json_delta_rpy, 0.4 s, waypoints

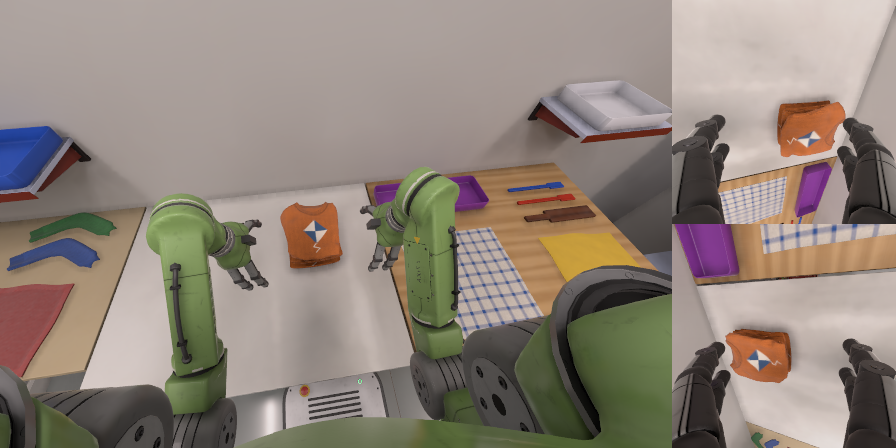R 414 -152 1071, 31 14 -94, -95 3 -31, 126, tips 18 -74 147, 18 74 147, -18 74 146, -18 -74 146. L 409 147 1070, 31 -13 -94, 95 6 30, 126, tips 19 74 146, 18 -74 146, -18 -74 146, -18 74 146. Base. Head -8 55. Camera 103 -10 1601, 57 -8 -82, -14 -99 0

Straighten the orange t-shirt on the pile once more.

{"done": true}
